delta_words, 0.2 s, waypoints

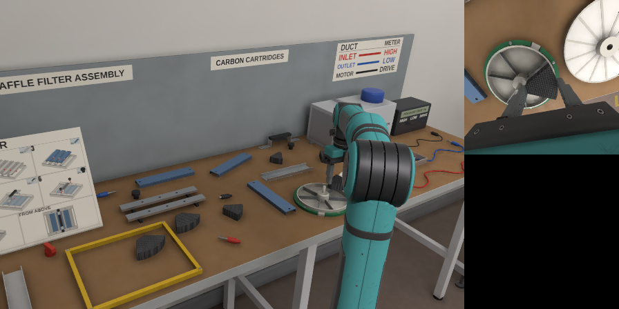R 382 668 1225, 1 100 0, 92 -1 40, 60. Base. Camera 743, 2 44 90, 100 -4 0

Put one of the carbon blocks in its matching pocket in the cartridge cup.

R down 3 near 2 tipaway 0 close 9 B500500500
